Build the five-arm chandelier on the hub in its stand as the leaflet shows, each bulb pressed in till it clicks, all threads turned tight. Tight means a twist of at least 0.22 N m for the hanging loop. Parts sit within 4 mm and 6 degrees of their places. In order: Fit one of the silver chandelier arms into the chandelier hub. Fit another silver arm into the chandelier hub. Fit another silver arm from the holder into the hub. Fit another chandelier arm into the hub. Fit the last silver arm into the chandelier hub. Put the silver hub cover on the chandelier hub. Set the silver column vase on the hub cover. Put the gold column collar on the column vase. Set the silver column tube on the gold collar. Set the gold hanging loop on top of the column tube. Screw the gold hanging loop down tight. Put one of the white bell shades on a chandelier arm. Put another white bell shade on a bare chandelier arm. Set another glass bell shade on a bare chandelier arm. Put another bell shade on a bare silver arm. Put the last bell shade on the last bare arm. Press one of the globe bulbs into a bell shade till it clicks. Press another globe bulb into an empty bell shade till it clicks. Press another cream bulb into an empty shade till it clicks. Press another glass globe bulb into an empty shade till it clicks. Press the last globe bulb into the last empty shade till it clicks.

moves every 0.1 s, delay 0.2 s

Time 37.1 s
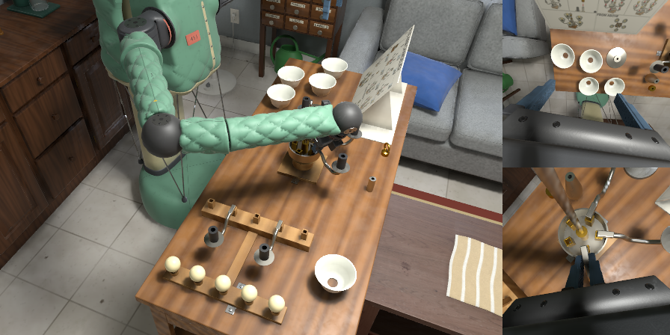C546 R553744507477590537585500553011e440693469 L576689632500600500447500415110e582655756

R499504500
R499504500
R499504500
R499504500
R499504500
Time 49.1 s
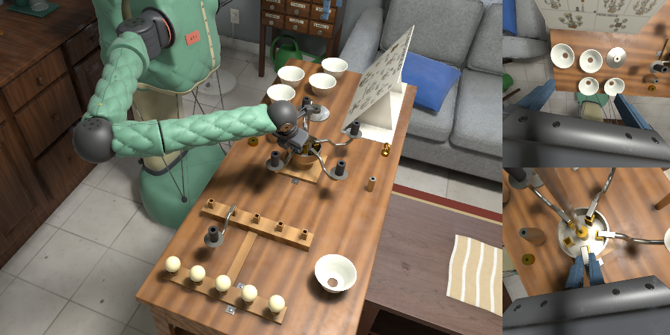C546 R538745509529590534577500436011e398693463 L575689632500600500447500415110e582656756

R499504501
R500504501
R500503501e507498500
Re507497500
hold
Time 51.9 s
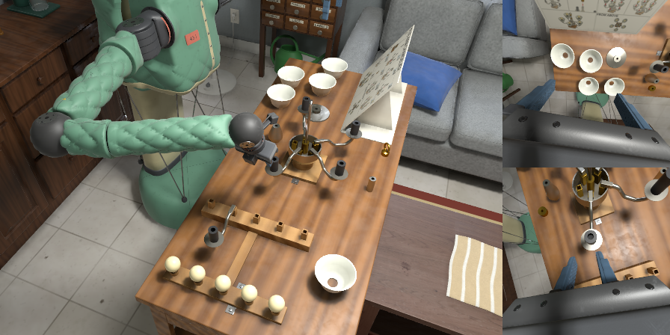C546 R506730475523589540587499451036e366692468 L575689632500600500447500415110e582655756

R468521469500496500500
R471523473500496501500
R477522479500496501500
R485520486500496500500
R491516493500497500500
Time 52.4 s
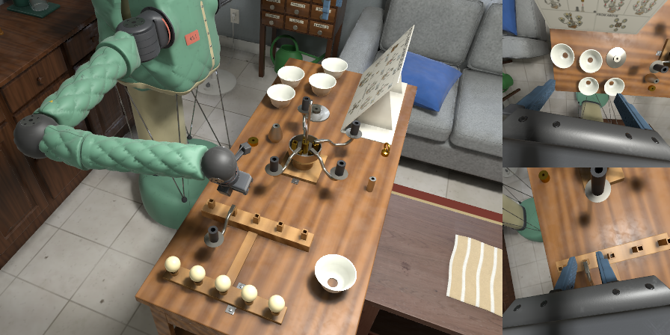C546 R489742458519589542591500458036e356696471 L575689632500600500447500415110e582656756

R496511498
R499504500
hold
hold
hold
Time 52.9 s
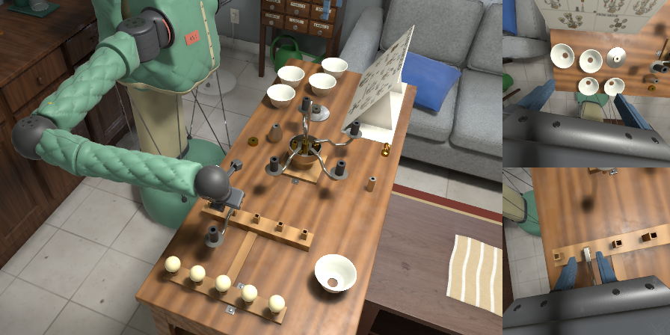C546 R486749455518588543592500461036e355697471 L575689632500600500447500415110e582656756

hold
hold
R500497502
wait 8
R500505502
R500512502
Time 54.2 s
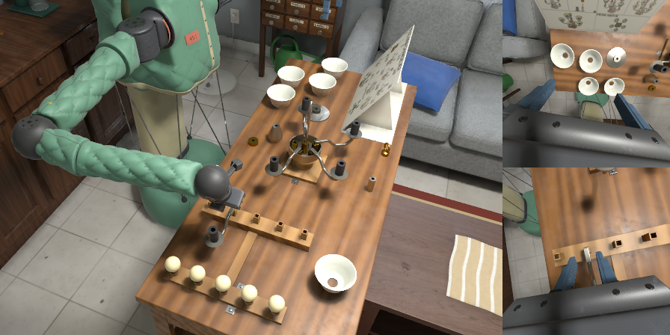C546 R486749455518588543592500461036e355697471 L575689632500600500447500415110e582656756

R500517502500499500500
R500517501
R500514501
R500509502
R500504502e506499497
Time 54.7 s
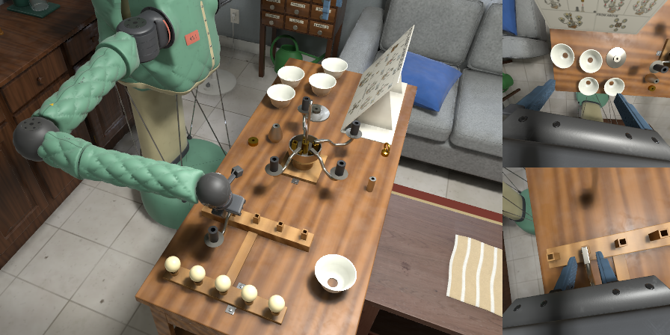C546 R486757455518588543592500462036e356699471 L575689632500600500447500415110e582656756

Re505497497
hold
R499498501
hold
R500498501500500500464
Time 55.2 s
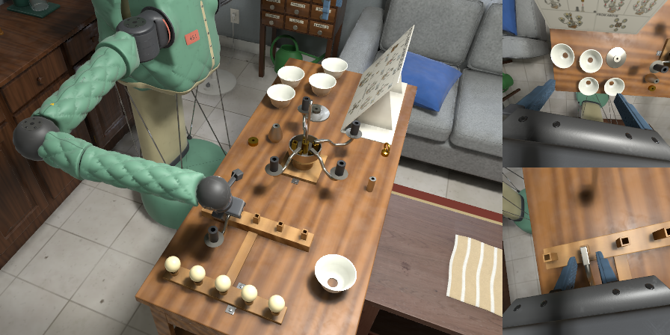C546 R486759455518588543592500462036e356698471 L575689632500600500447500415110e582655756

hold
hold
hold
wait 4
R499492501
R499485501
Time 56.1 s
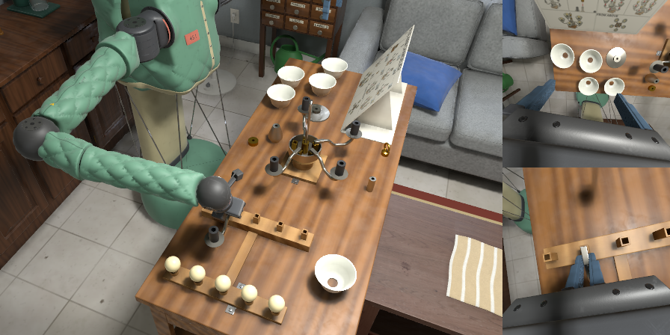C546 R486759455518588543592500462011e356698471 L575689632500600500447500415110e582655756

R499476501
R500472502499502500500
R504474509499509500500
R508479519499516500500
R513481533500521500500
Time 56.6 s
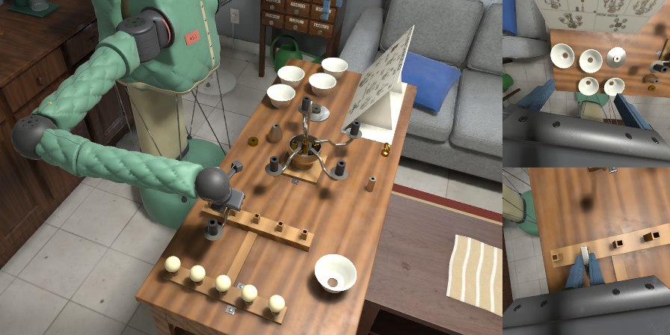C546 R487748457520589542590500456011e354697472 L575689632500600500447500415110e582655756

R518480543500525500500
R519481546499525500500
R519483547499523500500
R521485548500522500500
R522488549500522500500e518494494
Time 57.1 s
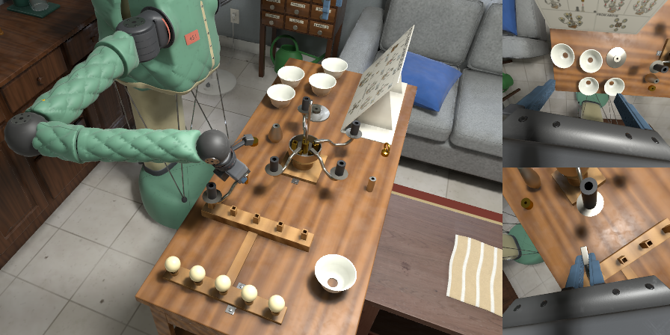C546 R496739477535589529564499423011e350696473 L575689632500600500447500415110e582655756

R526491548500522501500e526492491
R529493544500522501500e535493488
R533496542500523501500e545493487
R535497541500523500500
R536498539500523500500
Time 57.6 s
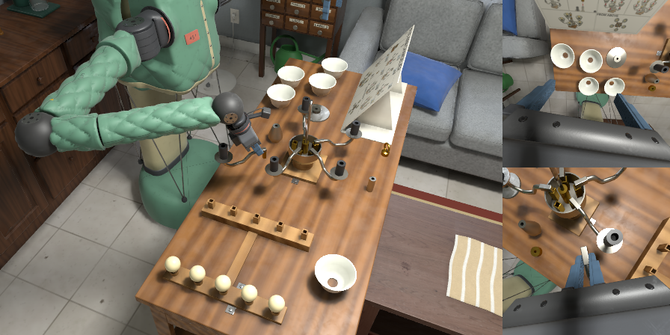C546 R511736501543589512527500404011e364693468 L575689632500600500447500415110e582655756

R536499538500524500500
R533502536500525501500
R530503534500525501500e569491496
R522503525500521500500e554492499
R515503517500518500500
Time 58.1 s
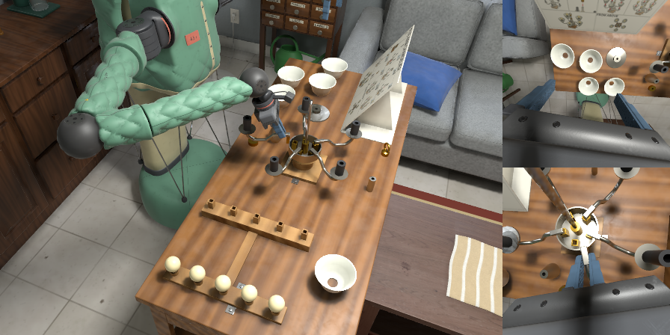C546 R530737520543590493483500401011e395688464 L575689632500600500447500415110e582655756

R506503508500514500500
R502502503500510500500
hold
hold
hold
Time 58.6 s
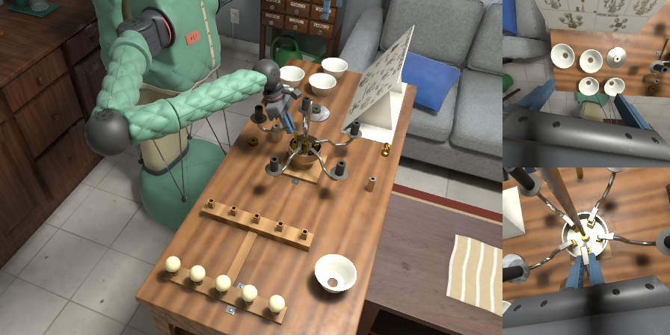C546 R534739525541590483462500408011e407687464 L575689632500600500447500415110e582655756

hold
hold
hold
R498499500
hold
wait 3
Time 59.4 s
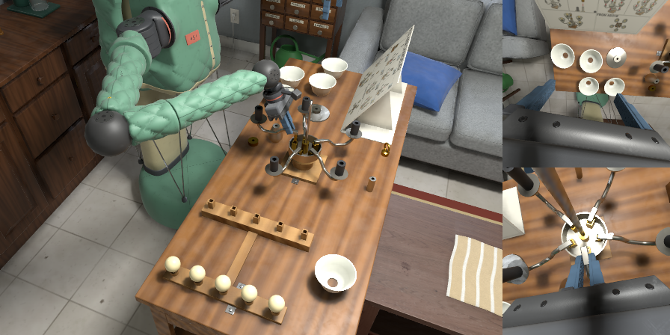C546 R534739524541590483462500407011e407687464 L575689632500600500447500415110e582655756

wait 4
R499499501
R499501500
R499502500
R499502500
R499502501
R499501501
R499501501
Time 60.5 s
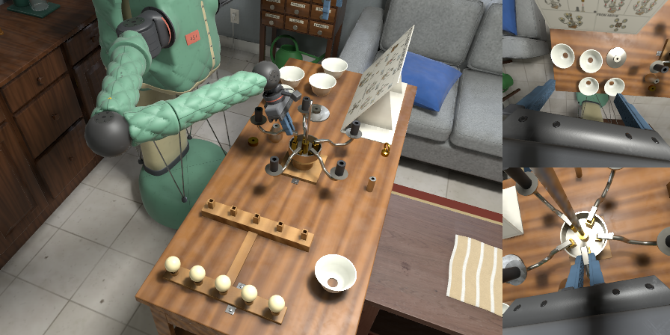C546 R534741524541590483462500407011e407688464 L575689632500600500447500415110e582655756

R499501501
R499501501
R499502501
R499503501
R499504501
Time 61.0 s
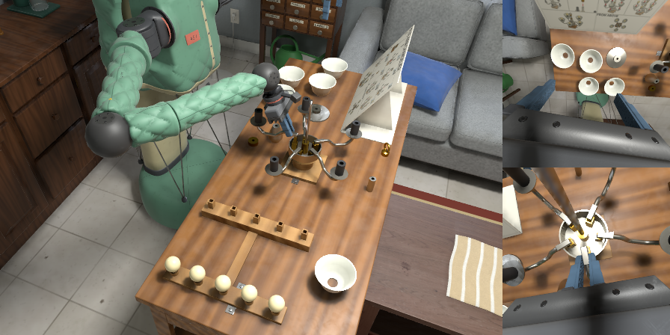C546 R534742524541590483462500408011e407688463 L575689632500600500447500415110e582655756

R499505501
R499504501
R499504501
R499504500
R499504500
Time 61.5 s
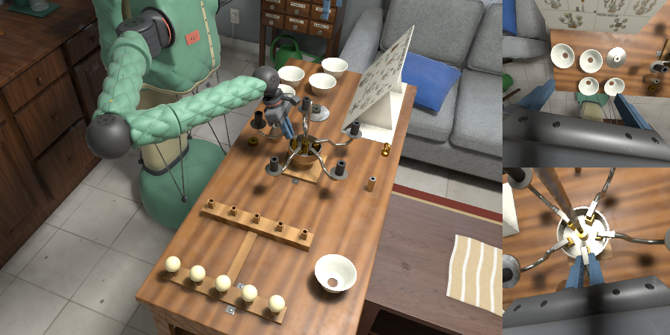C546 R534745524541590483462500408011e407690463 L575689632500600500447500415110e582655756

R499504501
R499504501
R499503501e506500501
hold
hold
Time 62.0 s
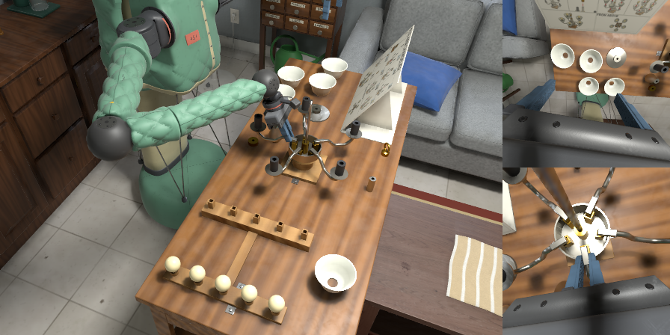C546 R534749524541590483462500407011e407691463 L575689632500600500447500415110e582655756

R499499500500500500521
hold
hold
hold
R499498501
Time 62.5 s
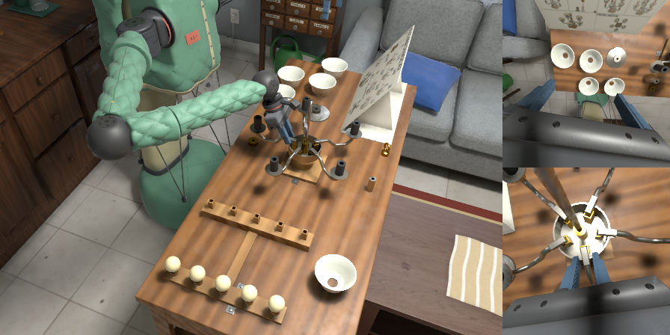C546 R534749524541590483462500408032e407691463 L575689632500600500447500415110e582655756

R496492502 L498504497499500499500
R492483503 L497512492498500497500
R485476501501499502500 L496522486496500494500
R476471497501498504500 L495531481495500492500
R467469489502498505500 L493538476494500490500e510507483
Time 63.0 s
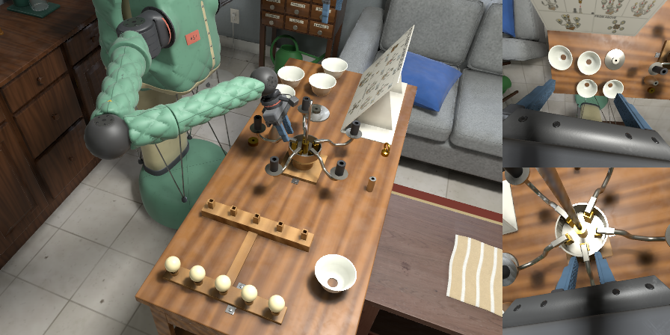C546 R531743525540590484462500407032e404689463 L575695629504600497447500415110e583657755

R461469482502498506500 L493541473493500489500e511507479
R457470478502498506500 L493543471493500488500e514511476
R456471477502498506500 L493545471492501488460e514513472
R457473476502498506500 L493544472492501488460e514513471
R456473475502498506500 L494544473492500488460e514514467
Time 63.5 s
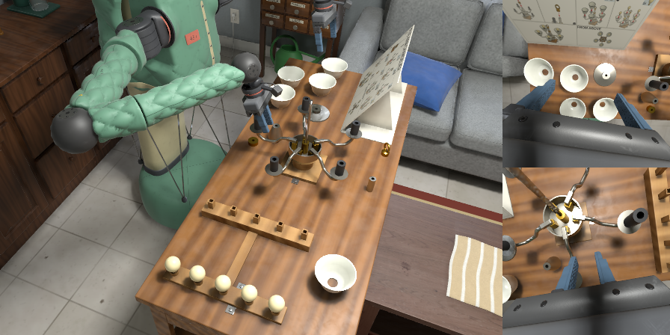C546 R510727515531594489466500406032e381685465 L571718614524596485447500415106e589661744

R456473475502498506500 L495545473492500488477
R456474475502497506500 L495544474492500488500
R456474475502497507500 L495544475492500488500
R456474474501498507500 L495543478493500488500e513525461
R455474474501498507500 L496539482494500489500e511525465
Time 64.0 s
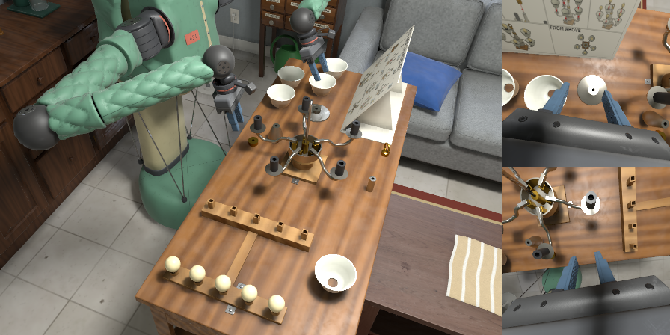C546 R486714502522597494471500404032e356688471 L568742599544585472447500415061e596670726

R455474475502497507500 L497532486494500491500e508523472
R455473474502497507500 L498525492495500493500
R455474474501497507500 L499517497497500495500
R456474474501498507500 L500508500
R458475475501498507500
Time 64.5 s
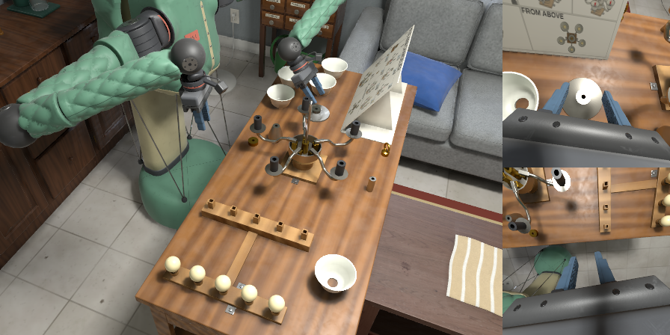C546 R460700486509600498476501403032e340692478 L567759592556575465447500415061e600681714

R471483483 L500499501
R488492493 L500499501
R497497498
R499497500500500501500
R498497500
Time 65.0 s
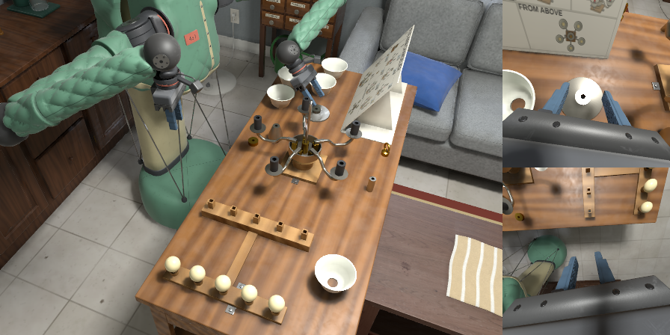C546 R449694480504600500478501403032e334694481 L567759592556575465447500415061e600682713

R497497500499500501500
R496497500
R497497500
R497497500
R497497500
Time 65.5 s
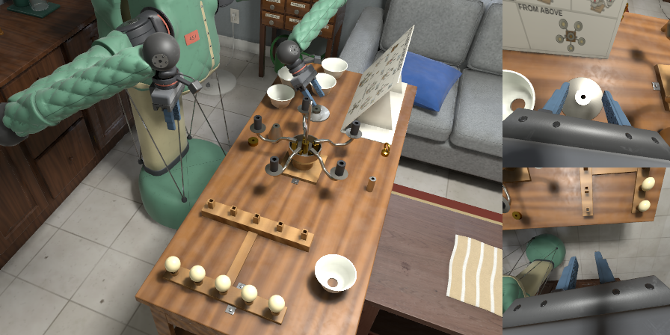C546 R448693479503600499478500403032e333694481 L567759592556575465447500415061e600681713

R497496500500499501500
R497496500
R498497500
R497497500
R497497500
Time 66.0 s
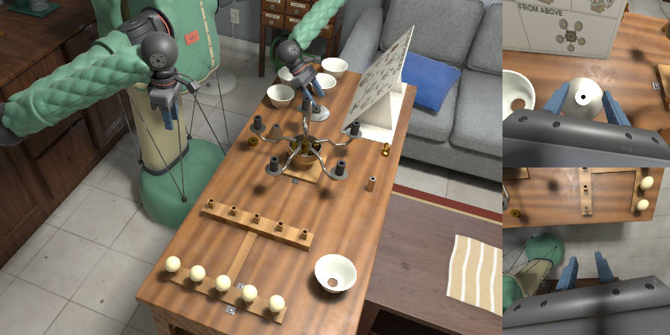C546 R447693478502600499479500402032e333694482 L567759592556575465447500415061e600681713

R497497500
R497497500501500500500
R497497500
R497497500500500501500e501497500
R497497500e500494500 Le500500497
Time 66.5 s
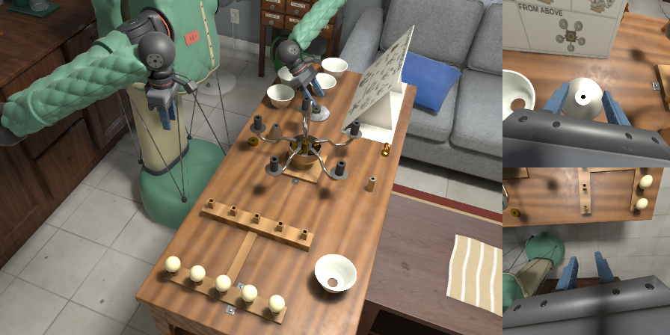C546 R445692477502600500479501402032e332695482 L567759592556575465447500415061e600681713

R497497500e500496501
R497497500e500495501 Le499502497
R496496499e499494501 Le499501497
R494495499500500501500e498493502
R493494498e497492502 Le499501497
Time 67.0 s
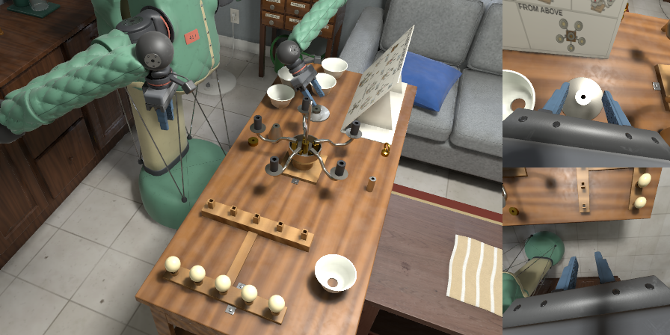C546 R444691476501600500479500402032e331693483 L567759592556575465447500415061e600681713

R493493498500499501500e497492503
R494494498
hold
hold
R499498501
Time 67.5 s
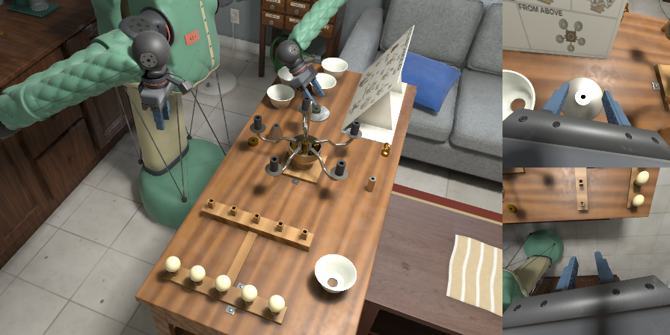C546 R442690475500600500480500402032e329689485 L567759592556575465447500415061e600681713

hold
hold
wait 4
L500506501
L500513500
L500517500
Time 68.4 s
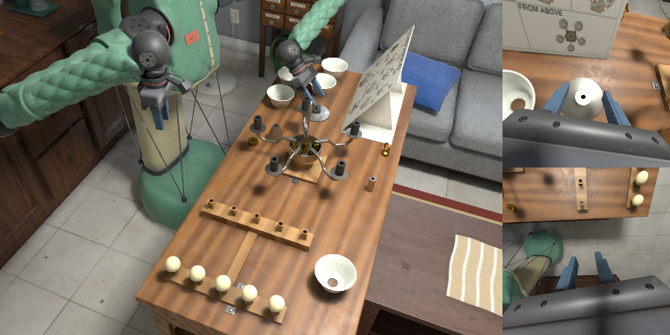C546 R441690475500600500479500402032e328689485 L567761592556575465447500415061e600682713

L500518501
L500515502499500500500
L499510501
L499505501
hold
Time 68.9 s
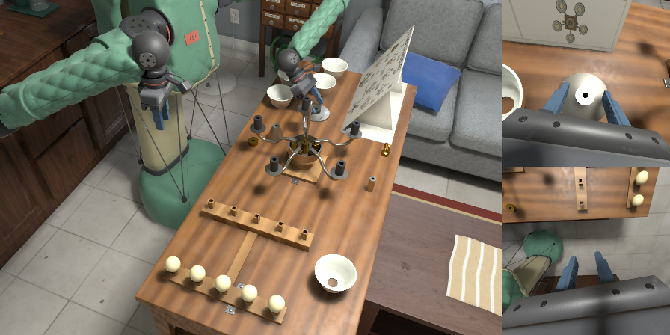C546 R442690475500600500479500402032e328689485 L567769592556574464447499415061e601688712

hold
L500498501500500500460
L500498501500500500460
L499499501500500500460
L499499501500500500460
L500499501500500500466
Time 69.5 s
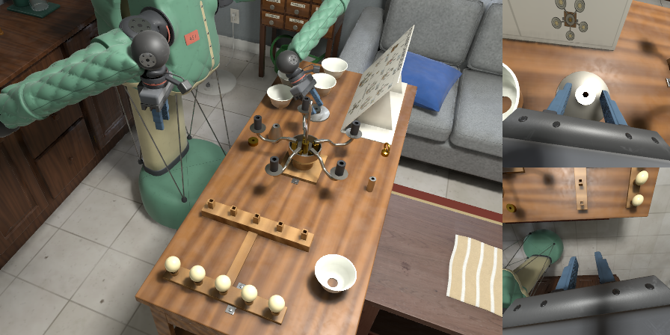C546 R441690475500600500479500402032e328689485 L567770591556574464447500415034e601688711

hold
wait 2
L500493502
L499486502
L499477500
L499469499
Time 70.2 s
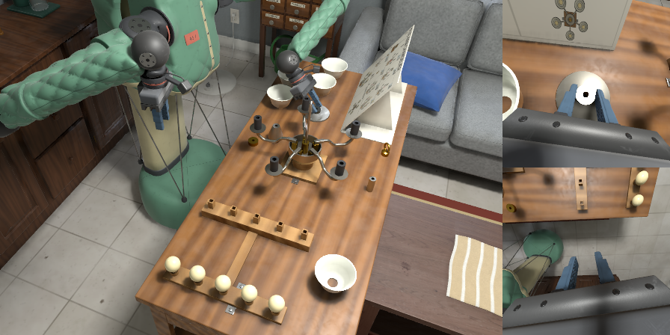C546 R442690475500600500479500402032e328689485 L567768592556574464447500415033e600687712

L499458496
L499451492500501499500e497470498
L499448486e496467491
L498448480500501500500e496469486
L497450474500502500500e495471479
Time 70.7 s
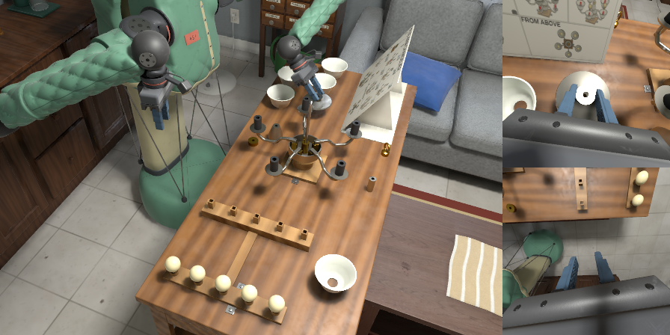C546 R441690475500600500479500402032e328689485 L567748589557574464446500416033e599673712

L497452470499502500500e495473476
L495456467499502500500
L494458465500502500500
L493458462500502500500
L491460461499503500500
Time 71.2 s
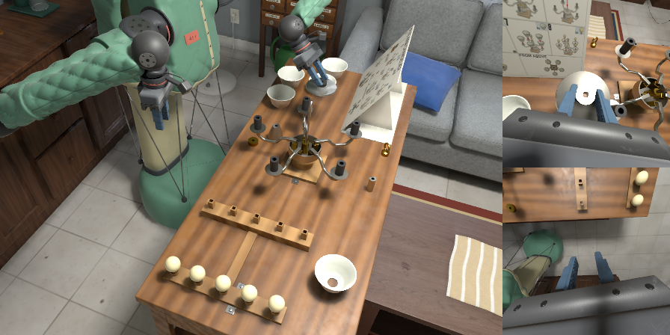C546 R441690475500600500479500402032e328689485 L565723573555574462444500417033e595658700

L489462460499504499500
L487464460500505499500e490482462
L485466458500506500500e489484461
L484466456499507500500e489487462
L483471454499510500500e490493462
